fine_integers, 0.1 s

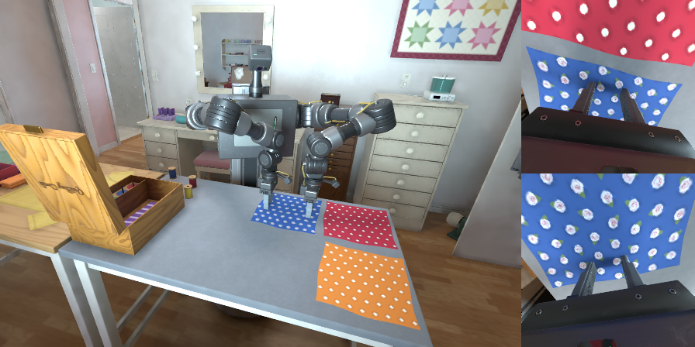R 330 16 15, 0 0 -100, 88 -48 0, 45. L 413 170 15, 0 0 -100, 88 -47 0, 45. Base. Camera 1242 -209 590, -89 18 -42, 19 98 3
32971,1552,1547,-26983,-16052,31,4495,41323,16976,1513,26958,16113,31,4491,0,0,0

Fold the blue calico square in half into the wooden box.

32886,1562,1333,-26985,-16053,31,4495,41238,16985,1297,26955,16115,31,4491,1,0,2
